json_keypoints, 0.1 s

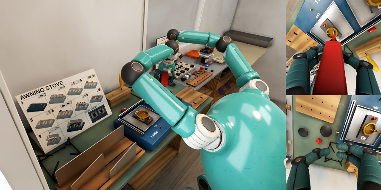R 596 -146 214, 1 0 -100, -48 87 0, 13, tips 0 -16 130, 12 15 130, -12 14 131. L 495 1 232, 26 -18 -95, 55 83 -1, 35, tips 0 25 144, 12 -27 146, -12 -28 146. Base. Camera -137 725 752, 62 -56 -55, -64 -76 5
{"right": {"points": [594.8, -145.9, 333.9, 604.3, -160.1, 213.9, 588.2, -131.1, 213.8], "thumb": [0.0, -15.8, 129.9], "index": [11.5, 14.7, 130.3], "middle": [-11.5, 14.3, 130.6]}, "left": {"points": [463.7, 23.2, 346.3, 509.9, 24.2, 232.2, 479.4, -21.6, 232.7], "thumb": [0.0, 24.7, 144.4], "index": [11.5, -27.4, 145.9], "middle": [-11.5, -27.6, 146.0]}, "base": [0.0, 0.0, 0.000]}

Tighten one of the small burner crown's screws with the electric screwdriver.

{"right": {"points": [595.4, -145.9, 333.3, 605.0, -160.2, 213.4, 588.8, -131.1, 213.3], "thumb": [0.0, -14.9, 129.9], "index": [11.5, 14.8, 130.3], "middle": [-11.5, 14.5, 130.8]}, "left": {"points": [465.2, 23.3, 335.9, 506.2, 19.1, 221.4, 484.0, -14.2, 221.7], "thumb": [0.0, -9.9, 127.8], "index": [11.5, 4.1, 133.4], "middle": [-11.5, 2.0, 135.2]}, "base": [-0.1, 0.0, 0.000]}
